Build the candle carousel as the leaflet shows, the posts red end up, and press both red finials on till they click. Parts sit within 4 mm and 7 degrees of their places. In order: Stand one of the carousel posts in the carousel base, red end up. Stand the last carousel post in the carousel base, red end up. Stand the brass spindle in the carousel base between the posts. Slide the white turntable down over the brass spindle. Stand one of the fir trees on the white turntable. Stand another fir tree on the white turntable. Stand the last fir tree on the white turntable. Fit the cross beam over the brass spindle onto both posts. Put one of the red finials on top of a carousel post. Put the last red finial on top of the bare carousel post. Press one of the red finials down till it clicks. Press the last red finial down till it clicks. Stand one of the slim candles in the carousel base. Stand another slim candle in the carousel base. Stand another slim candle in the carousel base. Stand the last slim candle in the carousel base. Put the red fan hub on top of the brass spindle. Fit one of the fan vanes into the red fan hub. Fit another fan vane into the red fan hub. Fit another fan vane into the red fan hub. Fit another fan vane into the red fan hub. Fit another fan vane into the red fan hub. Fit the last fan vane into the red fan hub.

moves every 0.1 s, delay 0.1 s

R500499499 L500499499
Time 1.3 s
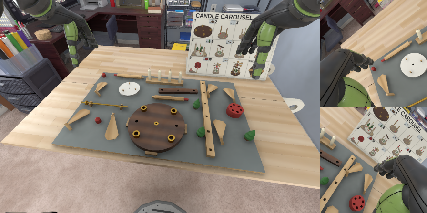C547 R555539333500600501511499599096t515488623i521606624m504606625r487607622l472604602e616522276 L443547355500600499489499401096t515512623i521394624m504394625r487393622l472396602e386539294 E506548

hold
Li501500500r500511501l500502501
Li502500500m501500500r500542494l502524507
Lm502500500r502564467l506554496
Li502500500r503552448l507562468
Lr502524453l504539454
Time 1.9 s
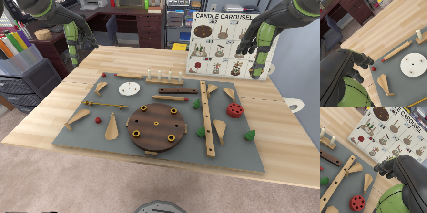C547 R555539333500600501511499599096t515488623i521606624m504606625r487607622l472604602e616522276 L443547355500600499489499401096t515512623i523395624m505394625r488436614l474422609e386539294 E506548

Ll502512463
Lr500500493l500499483
Lr500500498
Lr500500498
